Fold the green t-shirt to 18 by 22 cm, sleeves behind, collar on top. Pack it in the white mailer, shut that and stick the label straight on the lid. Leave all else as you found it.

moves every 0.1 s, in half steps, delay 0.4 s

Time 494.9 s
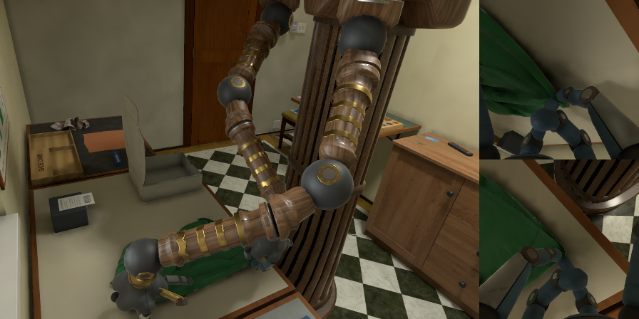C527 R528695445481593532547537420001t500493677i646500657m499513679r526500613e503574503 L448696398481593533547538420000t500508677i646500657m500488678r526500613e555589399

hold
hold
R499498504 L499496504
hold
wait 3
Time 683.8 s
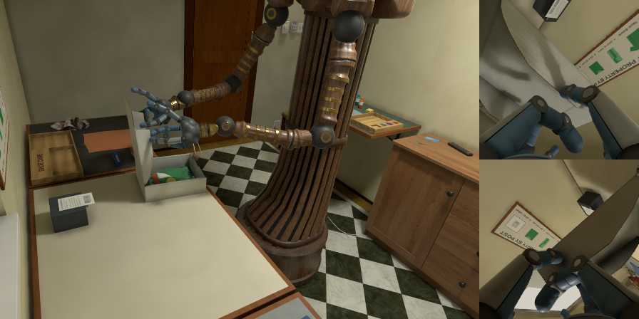C527 R401638578439517422579500439031t500492677i474500614m500544685r360500661e502624720 L428637540404518479522500402040t500517681i474500613m500457684r361500661e600630565

Rt500517491 Lt500482489
Rt500514493 Lt500494497m500499499
Rt500511495 Lt500505504m500494499
Rt500506499 Lt500511508
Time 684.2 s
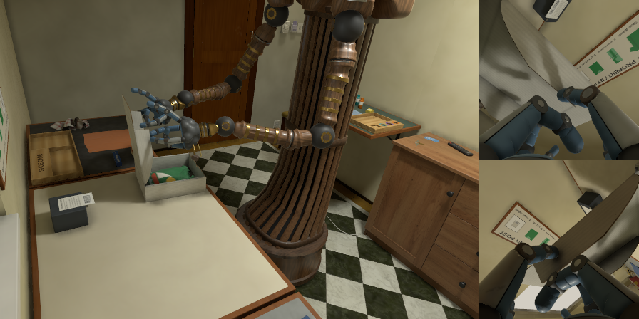C527 R401638578439517422579500439035t500488677i474500614m500544685r360500661e502624720 L428638540404518479522500402024t500501672i474500613m500457684r361500661e600630565

Rt500499504 Lt500510506m500494499
Rt500489509 Lm500495498
Rt500480511 Lt500502501
Rt500488505 Lm500499498
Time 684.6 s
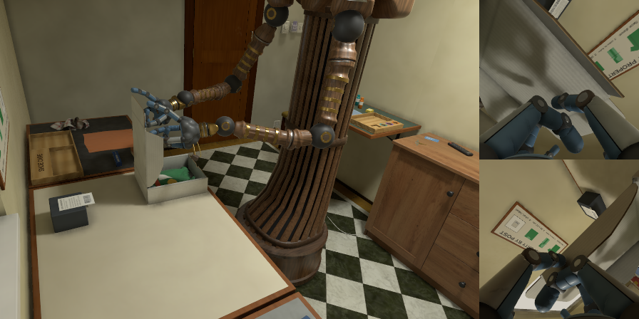C527 R401638578440517422579500439020t500504670i474500614m500544685r360500661e502624720 L428638540404518479521500402027t500500673i474500613m500454683r361500661e600630565

Rt500498500m500505499 Lm500502498
Rt500505497m500506499 Lm500503498
Rt500489502m500488496
Rt500489502m500486496 Lm500501499
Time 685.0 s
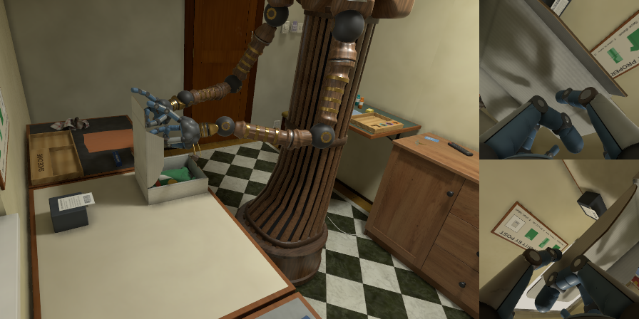C527 R401638578440517422579500439036t500488681i474500614m500544685r360500661e502624720 L428638540404518479521500402036t500505676i474500613m500449681r361500661e600630565

Rt500489502
Rt500489501m500492497
Rt500489501
Rt500489501
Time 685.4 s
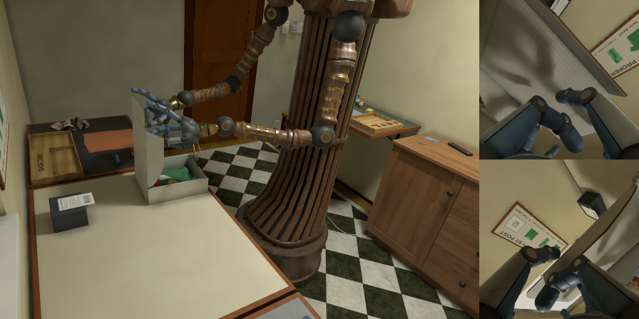C527 R401638578440517422579500439036t500482681i474500614m500538682r360500661e502624720 L428638540404518479521500402033t500505676i474500613m500453679r361500661e600630565

Rt500494500
Rt500499498
Rt500502498
Rt500503497
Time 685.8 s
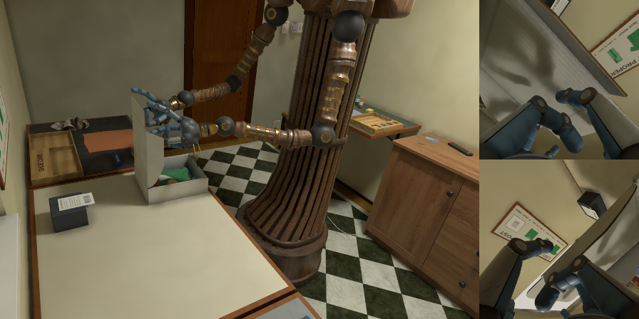C527 R401638578440517422579500439041t500470682i474500614m500531679r360500661e502624720 L428638540404518479521500402033t500505676i474500613m500453679r361500661e600630565

hold
Rt500501499
hold
Lt500504501m500506501
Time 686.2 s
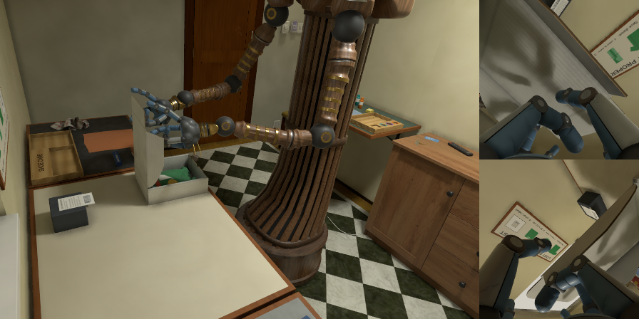C527 R401638578440517422579500439041t500470680i474500614m500530679r360500661e502624720 L428638540404518479521500402033t500505676i474500613m500453679r361500661e600630565

hold
Lm500506501
Rt500501499 Lt500501500m500506501
Lm500506501
Lm500506501
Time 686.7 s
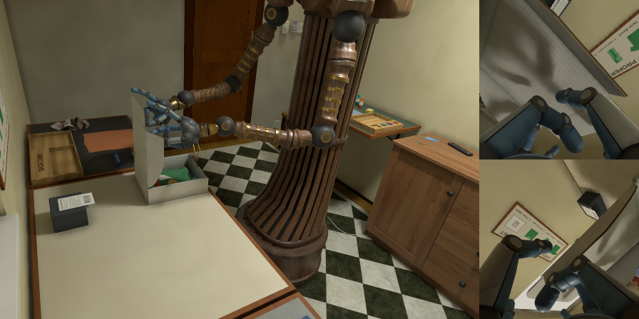C527 R401638578440517422579500439040t500471679i474500614m500530679r360500661e502624720 L428638540404518479521500402033t500507676i474500613m500455680r361500661e600630565

Lm500506501
Lm500506500
Lm500506500
Rt500501499 Lm500506500
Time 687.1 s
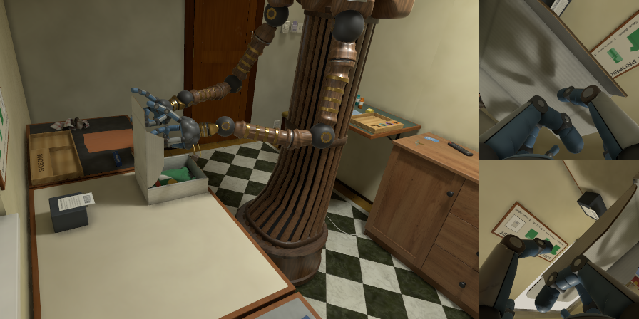C527 R401638578440517422579500439039t500472678i474500614m500530679r360500661e502624720 L428638540404518479521500402028t500509676i474500613m500462681r361500661e600630565

Lm500506500
Lm500506500
Rt500501500 Lm500506500
R505498505 L507500503m500506500
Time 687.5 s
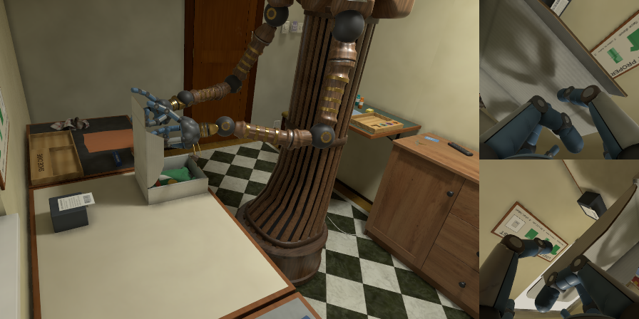C527 R401638578440517422579500439039t500472678i474500614m500530679r360500661e502624720 L428638540404518479521500402021t500509676i474500613m500468682r361500661e600630565

R510498512 L517500509m500506500
R515498519 L526498515m500507499
R519496526 L535498521m500508498
R525496531 L540498524m500508497
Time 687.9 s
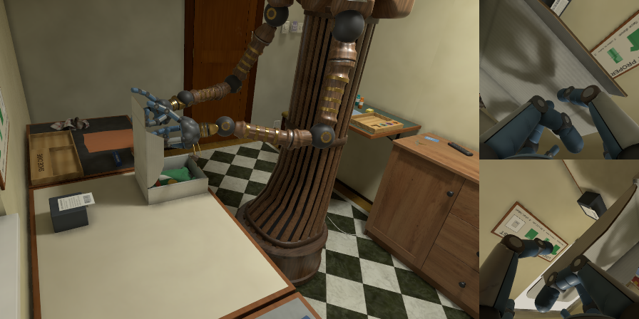C527 R401638578440517422579500439037t500473677i474500614m500530679r360500661e502624720 L428638540404518479521500402014t500509676i474500613m500475682r361500661e600630565

R527498532 L543498522m500506498e533508520
R527496528 L539498520498500500500e535500499
R528494522506498503500 L532500512490506500500e533490466
R528492515511498506500 L528500503484512499500e532482439
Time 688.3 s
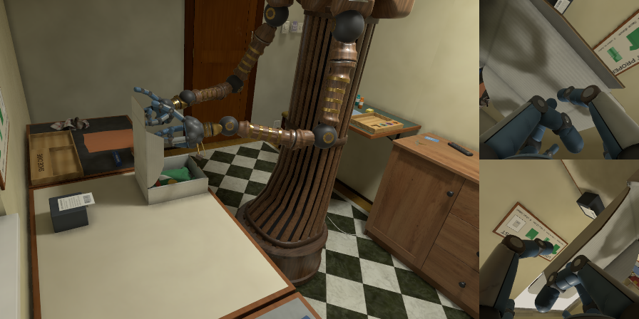C527 R405638583439517422579500438037t500473677i474500614m500530679r360500661e506625725 L434638543404517479522500402006t500509676i474500613m500483681r361500661e606632571

R528486512517498509500 L527500495480516496500e532472417
R531478508520498510500 L530496491478520496500e532462404
R531472506520498510500 L531494486478520498500e529454400
R528470505520498510500 L528494479478520498500e525448399
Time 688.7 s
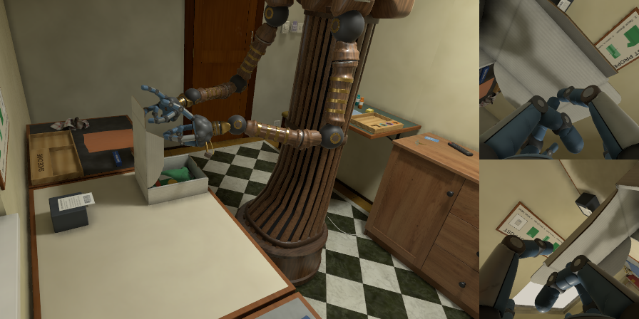C527 R410637589439518423579503439037t500473677i474500614m500530679r360500661e510625731 L441637547403516480519495402002t500509676i474500613m500488679r361500661e614631566

R524466503520500512500 L527494477478520496500e519442400
R523464498520498512500 L526492472478518496500e516438403
R519464497520498510500 L524492470478518498500
R515464497520498510500 L522494470478520498500
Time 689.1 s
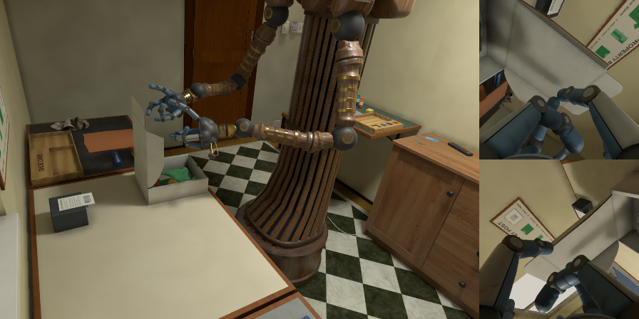C527 R417632591439525425579518441037t500473677i474500614m500530679r360500661e508623736 L447637545402516491506479402002t500509676i474500613m500488679r361500661e621622547

R509466496521496508500e452476493 L520494469476520497500
R505466493521494506500e440468493 L518494471476518497500
R506462489520492504500 L515494472478518500500
R505460487520490502500 L513494472477518502500
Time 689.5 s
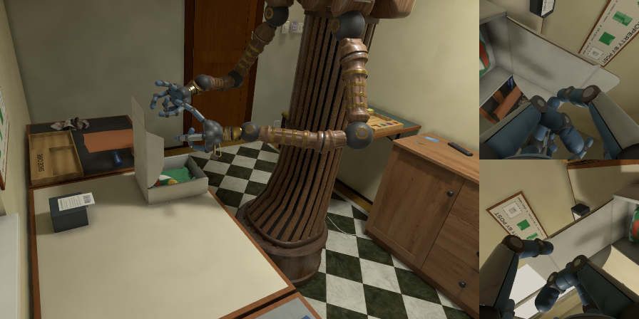C527 R421625590437531429577534446037t500474677i474500614m500530679r360500661e501619737 L452636539402518501492463408002t500509676i474500613m500488679r361500661e625609527

R505456483520488502500 L514496470477516504500
R504454478520488502500 L515496466477516504500
R504454476520488502500 L515496464477516504500
R505454474520488502500 L513494462477516506500
